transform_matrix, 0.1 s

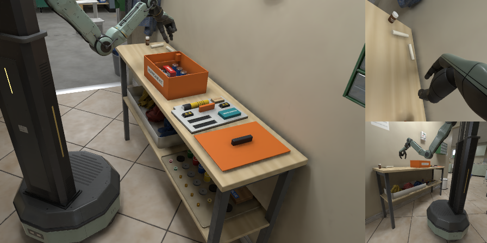R 655 -335 947, -1 -38 -93, 100 -3 0, 22, tips 20 28 148, 20 85 150, 8 52 89, -13 48 80. Base. Camera -908 -961 1471, 80 26 -55, 34 -94 6
matrix: 0.030 0.999 -0.009 0.655 0.926 -0.032 -0.376 -0.335 -0.376 0.003 -0.927 0.947; gripper: 0.022; thumb: 0.020 0.028 0.148; index: 0.020 0.085 0.150; middle: 0.008 0.052 0.089; ring: -0.013 0.048 0.080
base: 0.000 0.000 0.000

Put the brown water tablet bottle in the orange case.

matrix: -0.024 1.000 0.020 0.690 0.922 0.030 -0.385 -0.294 -0.385 0.010 -0.923 0.945; thumb: 0.020 0.027 0.148; index: 0.019 0.085 0.149
